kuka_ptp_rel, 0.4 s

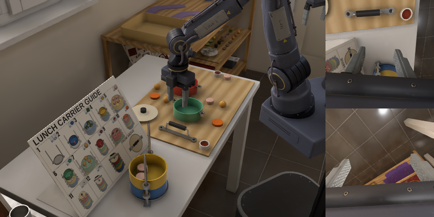R joints -12 10 -20 102 -18 67 0, 403 -306 278, 0 0 -100, 0 100 0, 110. L joints 5 9 -66 101 2 57 42, 208 559 220, 0 -1 -100, -93 -36 0, 52. Torso joints 506. Base. Camera -680 1099 918, 72 -39 -58, -48 -88 -1

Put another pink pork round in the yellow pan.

L: PTP_REL {A1 -8.95, A2 0.94, A3 3.46, A4 9.94, A5 -0.72, A6 -7.26, A7 11.80}
